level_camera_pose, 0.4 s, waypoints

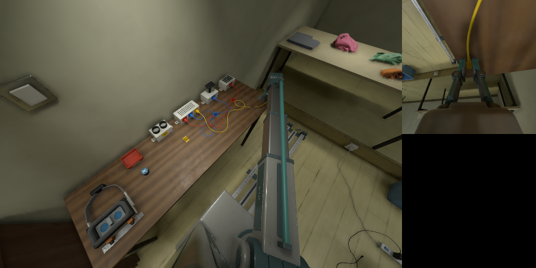R 502 743 750, 21 97 14, -55 0 83, 12. Base. Camera 768, 0 85 53, 100 0 0
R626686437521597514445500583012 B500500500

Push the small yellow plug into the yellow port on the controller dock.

R595679415513597522414500550000
